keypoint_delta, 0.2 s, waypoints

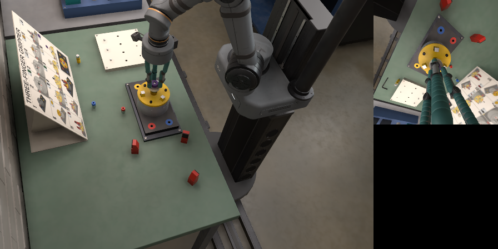R 7 979 839, -1 100 0, 14 0 -99, 28. Base. Camera 1138, 10 82 56, 99 -12 0

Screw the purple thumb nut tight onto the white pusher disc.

R500500500499500512502500487
